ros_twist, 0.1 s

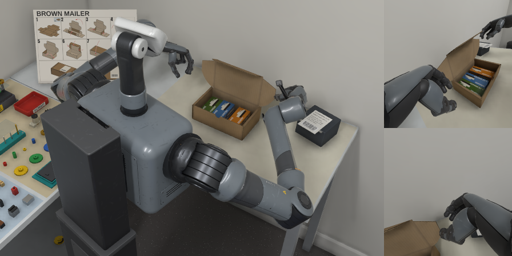R 690 -49 983, 25 77 -59, 96 -28 4, 29, tips 17 24 123, 26 70 125, 6 70 124, -13 40 67. L 559 320 959, -8 -38 -92, -96 29 -4, 28, tips 17 -24 124, 26 -69 124, 6 -69 125, -13 -40 67. Base. Camera -531 -719 2035, 55 50 -67, 68 -73 2

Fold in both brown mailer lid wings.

right_twist: {linear: {x: 0.006, y: -0.003, z: 0.002}, angular: {x: 0.00, y: 0.00, z: 0.00}}
right_gripper: {position: 0.029}
right_thumb: {thumb_x: 0.000, thumb_y: 0.000, thumb_z: 0.000}
right_index: {index_x: 0.000, index_y: 0.000, index_z: 0.000}
right_middle: {middle_x: 0.000, middle_y: 0.000, middle_z: 0.000}
right_ring: {ring_x: 0.000, ring_y: 0.000, ring_z: 0.000}
left_twist: {linear: {x: 0.071, y: 0.025, z: 0.024}, angular: {x: -0.48, y: -0.08, z: 0.88}}
left_gripper: {position: 0.029}
left_thumb: {thumb_x: 0.000, thumb_y: 0.000, thumb_z: 0.000}
left_index: {index_x: 0.000, index_y: 0.000, index_z: 0.000}
left_middle: {middle_x: 0.000, middle_y: 0.000, middle_z: 0.000}
left_ring: {ring_x: 0.000, ring_y: 0.000, ring_z: 0.000}
cmd_vel: {linear: {x: 0.000, y: 0.000}, angular: {z: 0.00}}
